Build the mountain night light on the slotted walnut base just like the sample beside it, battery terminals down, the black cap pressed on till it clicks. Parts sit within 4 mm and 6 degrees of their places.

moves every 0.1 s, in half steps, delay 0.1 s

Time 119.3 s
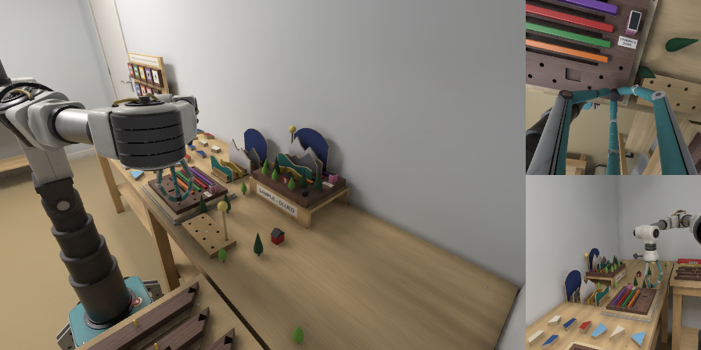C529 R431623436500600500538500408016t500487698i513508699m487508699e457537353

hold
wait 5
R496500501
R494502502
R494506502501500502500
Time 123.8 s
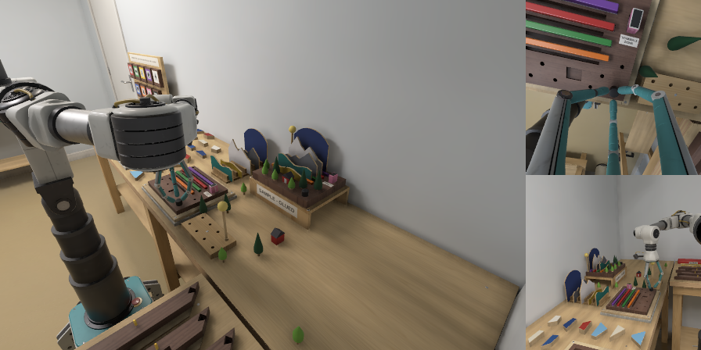C529 R430623436500600500538500408020t500484700i514508700m485509700e457538353

R498502501t500505500i495497500m505497500
R498504501t500505500i496497500m505497500
R496506501t500501499i498499499m502499499
R496508501t500505498i493496497m507496497
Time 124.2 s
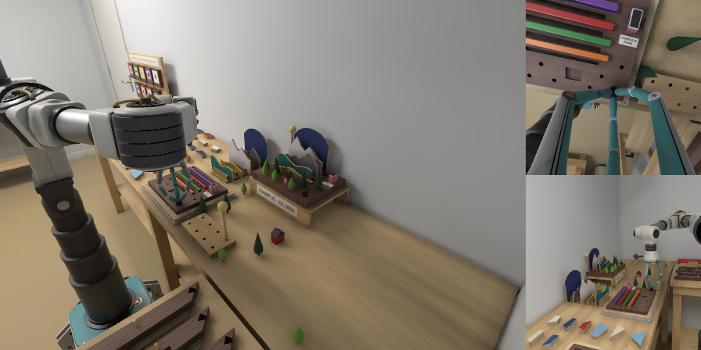C529 R430623436500600500538500408008t500490700i509505700m490506700e457538353

R496512501t500510497i487493495m513493495
R498514501t500513495i483490493m517490493
R501516502t500511496i487492494
R501516502
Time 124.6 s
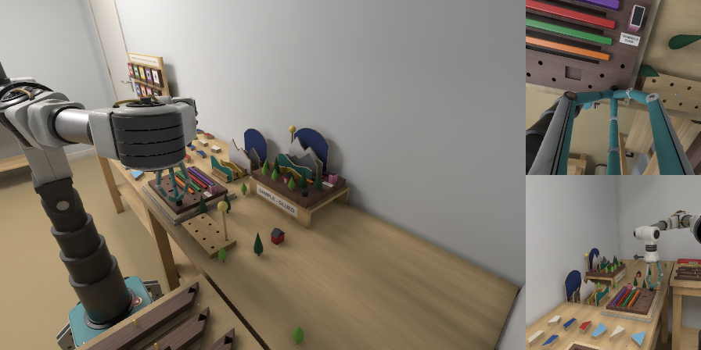C529 R430624436500600500538500408000t500495697i502503697m493505697e457538354

R501518504
R501520502
hold
hold
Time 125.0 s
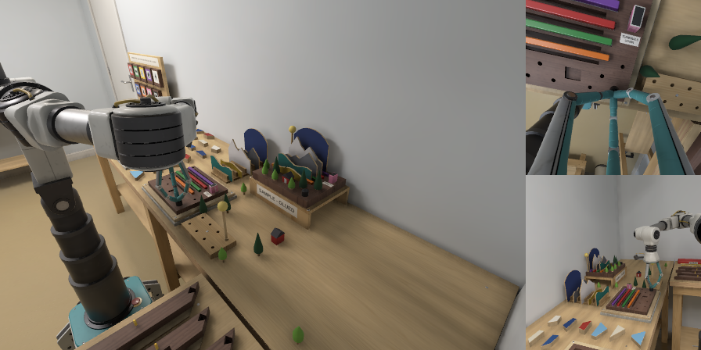C529 R430624436500600500538500408000t500496697i503503697m494504697e457538354

R500504500
R500490500t500502499i495495498m507495498
R501478502t500490501i508503501m495503501
R498470501t500483502i516508502m486508502
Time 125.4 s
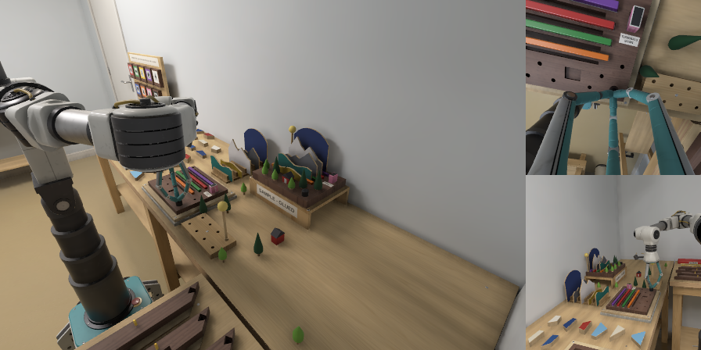C529 R430624436500600500538500408000t500494697i504503697m494503697e457538353

R496474501t500484502i516509502m486509502
R494484500
hold
hold
